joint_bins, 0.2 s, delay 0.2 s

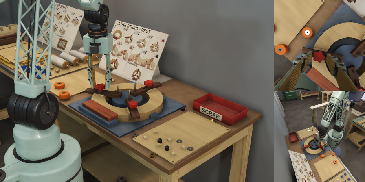R joints 70 10 137 0 33 166, 184 -422 93, 0 0 -100, -83 -55 0, 58. Torso joints 10. Camera -1154 538 827, 67 -60 -43, -67 -74 -1

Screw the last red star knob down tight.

128 128 128 128 128 66 85 128
